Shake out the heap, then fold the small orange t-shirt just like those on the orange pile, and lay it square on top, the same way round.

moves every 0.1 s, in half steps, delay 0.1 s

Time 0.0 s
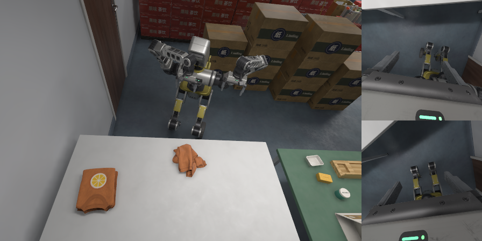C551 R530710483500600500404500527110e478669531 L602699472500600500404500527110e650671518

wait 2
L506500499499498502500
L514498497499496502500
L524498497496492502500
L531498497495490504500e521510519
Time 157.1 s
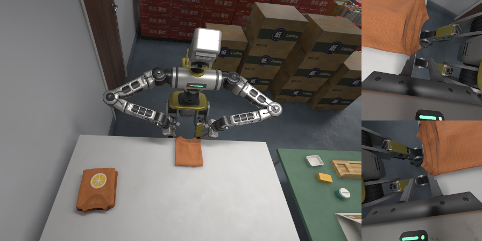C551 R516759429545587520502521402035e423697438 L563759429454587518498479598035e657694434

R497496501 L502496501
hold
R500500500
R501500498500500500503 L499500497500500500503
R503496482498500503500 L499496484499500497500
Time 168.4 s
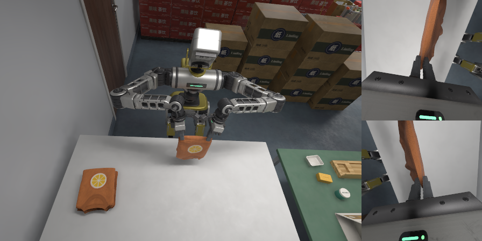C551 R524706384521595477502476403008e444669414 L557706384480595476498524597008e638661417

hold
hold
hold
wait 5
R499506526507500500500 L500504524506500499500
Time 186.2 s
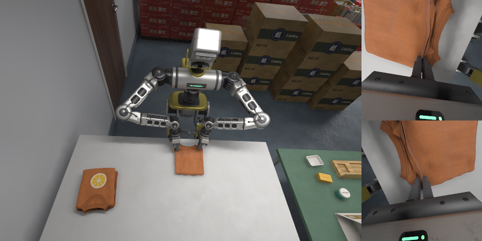C551 R524770403519593470501469405008e443703418 L557770405482593469499531595004e634695414

R499486502 L499486502
R501488503 L501488503
hold
R500498500 L500498500
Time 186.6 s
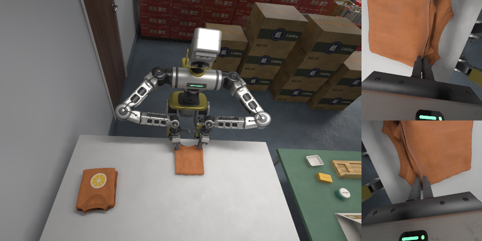C551 R523767403519593470501469405008e442701418 L557767406482593469499531595004e635694413

hold
hold
R501502503500500500503
R500502507500498500513
R501504513 L500500500
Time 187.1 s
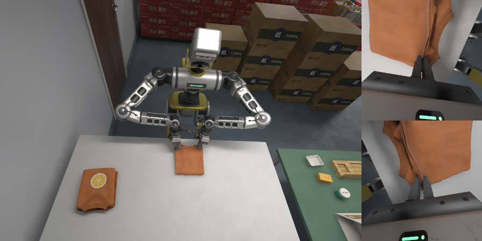C551 R523767403519593470501469405011e442701418 L557767406482593469499531595004e635694413

R501504513500500500511
R501504513
R499502512500500500510
R500502510
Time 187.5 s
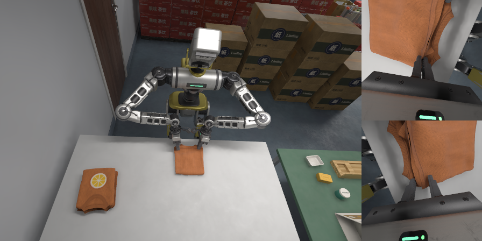C551 R524768406519593470502469405032e442702418 L557767406482593469499531595004e635694413

R500504507
hold
hold
hold
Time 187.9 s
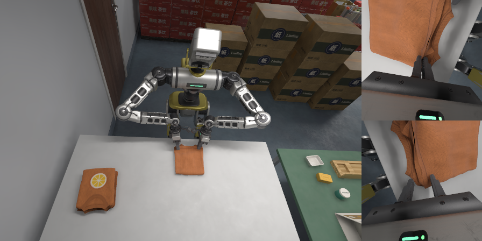C551 R524768407519593470502469405042e442703418 L557767406482593469499531595004e635694413

R503498499500500500496
R507496497500500500492 L500500500501500503500
R508496496
R505498496500500500493
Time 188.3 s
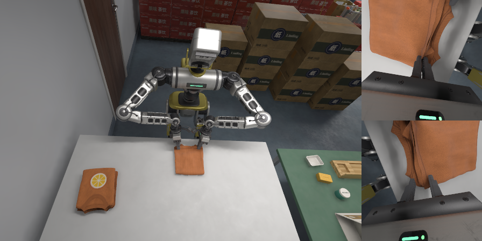C551 R524768407519593470502469405034e443703418 L557767406481593469498531595004e635694414

R503500495
R502500494500500500494
R500500493
R500502493500498500492
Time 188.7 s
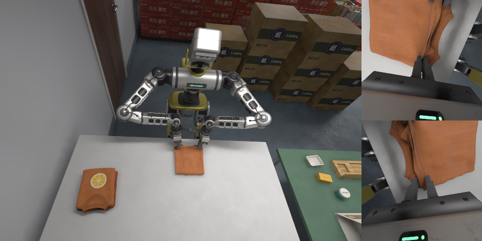C551 R525768406519593470502469405021e444703417 L557767406481593469498531595004e635694414

R500502493
R500502493500500500495
R498502492
R500502493
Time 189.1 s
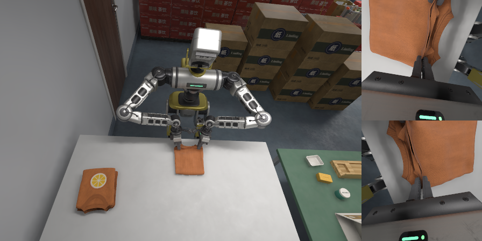C551 R525768404520593470503469405007e444702417 L557767406481593469498531595004e635694414

R501502496
R501502496
hold
R500498500
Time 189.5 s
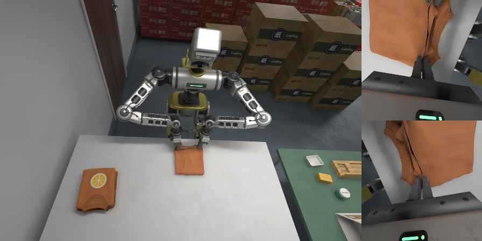C551 R525769403520593470503469405007e444702417 L557767406481593469498531595004e635694414

R499494502 L500496500
R500490500 L500494500
R502484501 L500490500
R501482503 L499488502
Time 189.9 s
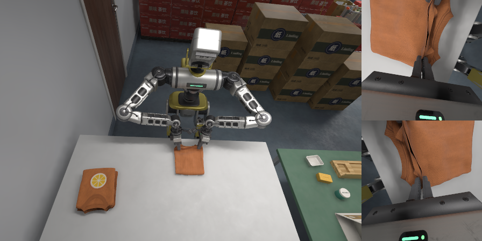C551 R525767403520593470503469405007e444702417 L557766406481593469498531595004e635693414

R501482503 L499486502
R499486502 L500488500
R499492502
hold
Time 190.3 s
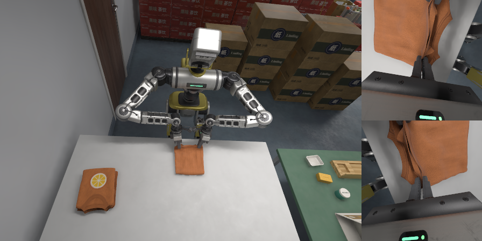C551 R525764404520593470503469405007e443700417 L557763406481593469498531595004e636692414

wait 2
R501498498 L500498500
R501492496498500499500 L501492498498498499500
R500484493 L501484496
R498476492496500499500 L498478492497500501500
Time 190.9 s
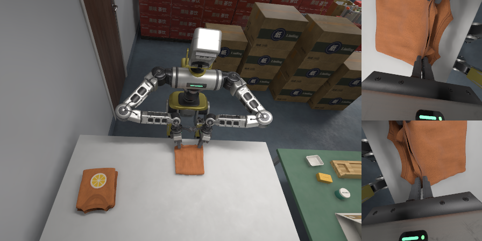C551 R525762403520593470502469405007e443700417 L557762405482593468497532595004e636691414

R500472490 L500474490496500499500
R501472488496502499500 L501470488496500499500
R501470488 L501470488496500499500
R500472490497500501500 L501472488
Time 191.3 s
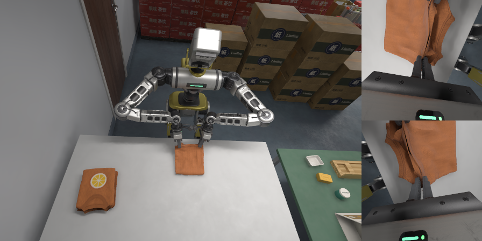C551 R525756401520592467502466406007e443697416 L557756403482592466498534594004e636688413

R500474490496500499500 L500474490497500501500
R501478491496500499500 L500478490496500499500
R500484493497500501500 L500484493496500499500
R501492496497500501500 L499490497
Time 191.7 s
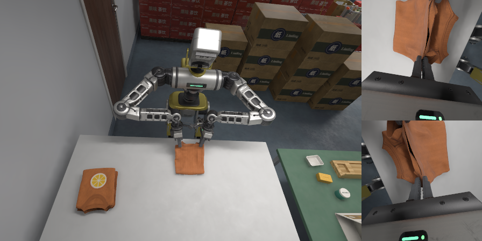C551 R525751399520591464502463407007e442694416 L557751401482591463498537593004e636685413

hold
L500500500
R499500502
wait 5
R500500500503500499500 L499500504503500499500e501494498
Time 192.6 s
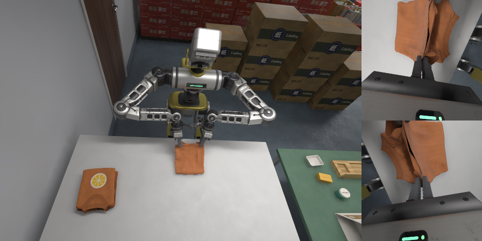C551 R525750399520591463502462407007e442694416 L557750401482591463498537593004e637684413

R502502501504500498500 L500502510504500501500e498492499
R500504500505498496500e493494503 L500502514507502500500e502496504
R499506502505498496500 L500504517507502500500e502500501
R501506503505498496500 L500506517507500500500
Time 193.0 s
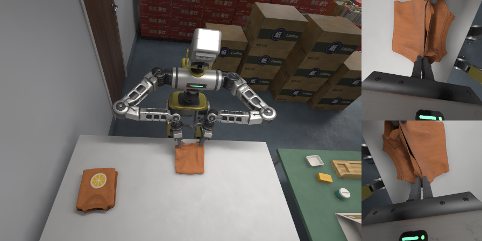C551 R525751399522592466502465406007e442693416 L557751403482592467498534594004e637684413

R501510503 L500508517507500500500
R501510503504500498500 L499508516507500500500
R499510504507498497500 L500508514507500500500
R499512504508498496500 L500512514
